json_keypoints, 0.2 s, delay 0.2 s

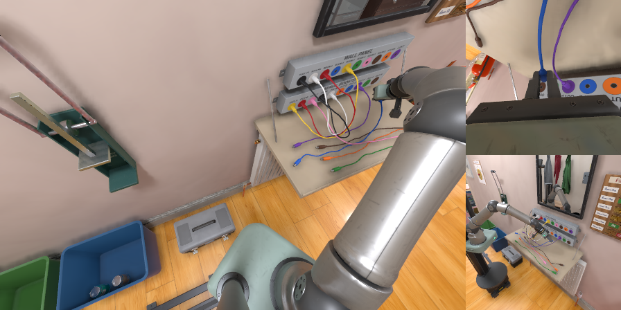R 822 35 978, 64 5 -76, -38 89 -26, 12. Camera -12 190 1476, 42 31 -85, 59 -81 0
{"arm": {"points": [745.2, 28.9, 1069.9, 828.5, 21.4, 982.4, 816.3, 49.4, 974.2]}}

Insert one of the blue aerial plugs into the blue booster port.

{"arm": {"points": [735.6, 40.0, 1063.3, 818.1, 54.7, 976.9, 805.7, 69.3, 969.9]}}
